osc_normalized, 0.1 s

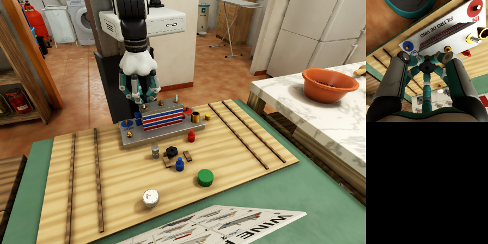R 427 -158 164, 0 0 -100, 99 -11 0, 31, tips 0 -23 146, 22 -8 146, 14 20 146, -14 19 146, -23 -8 146. Base. Camera 914 -370 481, -61 48 -63, 60 80 3

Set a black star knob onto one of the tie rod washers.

[0.002, 0.005, -0.009, -0.002, -0.004, 0.252, 0.79, 0.000, 0.000, 0.000, -0.003, 0.012, -0.002, 0.007, -0.007, 0.000, 0.000, 0.000, 0.000, 0.001, 0.008, 0.000, 0.000, 0.000, 0.000]
